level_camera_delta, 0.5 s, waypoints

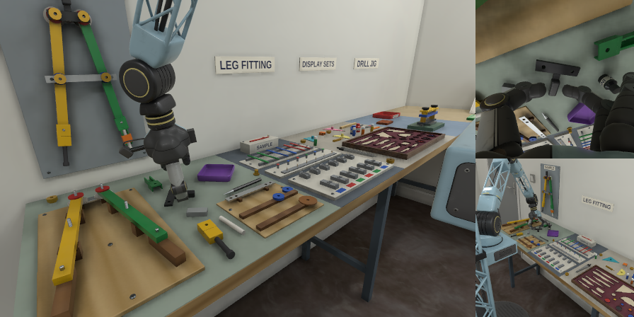R -154 272 565, 9 98 18, -29 -14 95, 27, tips 0 -27 158, 30 123 159, 0 23 160, -30 123 158. Camera 297, -1 33 95, 100 4 0

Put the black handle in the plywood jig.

R502518504500500500501t500501500i500502498m500501500r500502498
